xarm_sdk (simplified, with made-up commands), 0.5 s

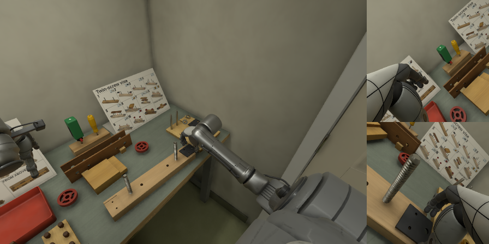R 594 -479 860, 1 -10 -100, 100 10 0, 61, tips 12 12 134, 26 89 135, 7 89 135, -10 44 70. L 670 72 1105, 0 0 -100, -100 0 0, 104, tips 9 10 133, 25 -112 135, 7 -113 135, -11 -113 131. Base. Head -39 38. Camera 123 -56 1521, 61 -49 -62, -63 -78 0
right.set_servo_cartesian([594.3, -479.1, 860.1, 180.0, 5.6, 95.6])
right.set_gripper_position(500)
right.move_thumb(12.3, 12.2, 133.8)
right.move_index(25.7, 89.2, 135.3)
right.move_middle(7.0, 89.5, 135.4)
right.move_ring(-10.4, 43.9, 70.2)
left.set_servo_cartesian([670.5, 71.9, 1105.0, 179.9, 0.1, -90.0])
left.set_gripper_position(850)
left.move_thumb(8.8, 9.9, 133.1)
left.move_index(24.9, -112.5, 134.8)
left.move_middle(6.5, -112.6, 135.3)
left.move_ring(-11.3, -113.2, 131.3)
base.move(0.0, 0.0, 0.0)
head.move(-38.8, 38.2)

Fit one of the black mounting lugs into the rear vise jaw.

right.set_servo_cartesian([594.4, -476.8, 864.7, 179.7, 5.2, 95.1])
right.set_gripper_position(470)
right.move_thumb(12.3, 15.2, 133.8)
right.move_index(25.7, 86.2, 135.3)
right.move_middle(7.0, 86.5, 135.4)
right.move_ring(-10.4, 43.6, 71.5)
left.set_servo_cartesian([670.6, 71.9, 1104.9, 179.9, 0.2, -90.0])
head.move(-38.7, 38.2)
